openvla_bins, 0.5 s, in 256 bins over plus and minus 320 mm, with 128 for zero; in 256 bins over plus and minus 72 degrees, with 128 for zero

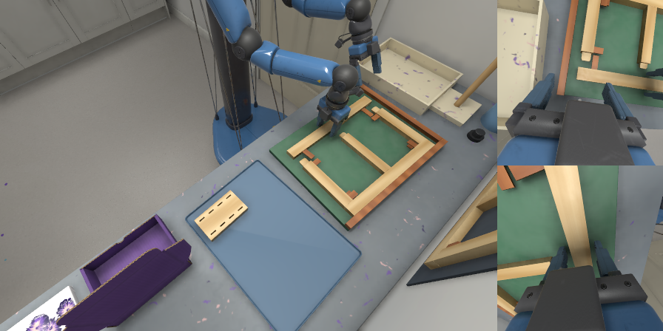R 283 -138 920, 4 50 87, -61 -67 42, 54. L 434 -327 929, 36 80 48, -80 53 -28, 94. Base. Camera 776, -4 -50 -86

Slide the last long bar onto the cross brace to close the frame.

124 131 127 128 128 128 146 128 128 128 128 128 128 255 128 128 128
